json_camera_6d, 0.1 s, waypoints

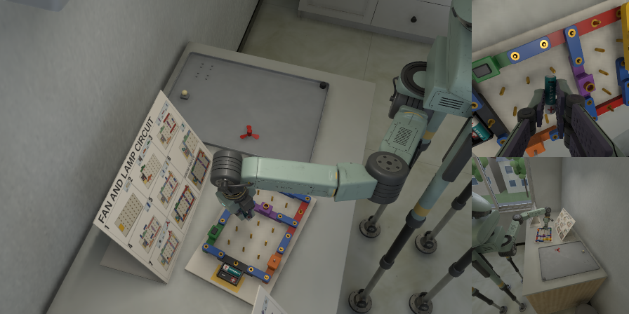R 22 147 1281, 17 48 86, 73 -64 22, 13. Base. Camera 1227, 3 -58 -82
{"arm": {"position": [0.022, 0.147, 1.281], "rotation": [-0.656, -0.593, 0.467, 0.735, -0.643, 0.215], "gripper": 0.013}, "base": [0.000, 0.000, 0.000]}

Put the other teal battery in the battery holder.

{"arm": {"position": [0.021, 0.148, 1.281], "rotation": [-0.655, -0.594, 0.467, 0.735, -0.643, 0.213], "gripper": 0.008}, "base": [0.000, 0.048, 0.000]}
